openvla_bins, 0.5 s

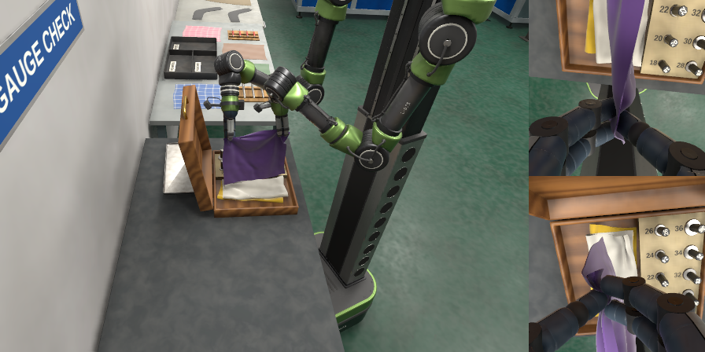R -119 -143 1273, -7 75 66, -12 -66 74, 0, tips 0 -16 143, 12 -4 145, -12 -4 145. L 61 -154 1281, 10 73 68, -12 -67 73, 0, tips 0 5 146, 12 -4 147, -12 -7 148. Base. Camera 1015, 7 -75 -66

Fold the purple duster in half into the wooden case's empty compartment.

128 128 128 128 128 128 0 128 128 128 128 128 128 128 128 128 128 128 128 128 128 128 1 128 128 128 128 128 128 128 128 128 128 128 128
